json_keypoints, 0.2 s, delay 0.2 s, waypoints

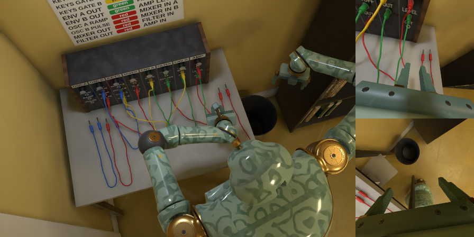R 414 -434 924, 0 -1 -100, -66 -75 1, 110. L 457 -107 926, 71 -25 -66, -32 -95 2, 23. Base. Camera 20 225 2227, 34 -12 -93, -46 -89 -6
{"right": {"points": [414.4, -433.6, 1044.2, 457.1, -385.7, 923.7, 371.0, -483.2, 924.6]}, "left": {"points": [372.0, -76.5, 1004.9, 450.5, -127.6, 926.8, 464.3, -86.4, 925.9]}, "base": [0.0, 0.0, 0.000]}

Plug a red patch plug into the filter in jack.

{"right": {"points": [413.7, -432.8, 1044.6, 456.2, -384.6, 924.2, 371.3, -483.1, 925.0]}, "left": {"points": [374.0, -121.9, 963.1, 452.0, -173.6, 885.0, 466.2, -132.5, 884.1]}, "base": [0.5, -0.1, -0.001]}
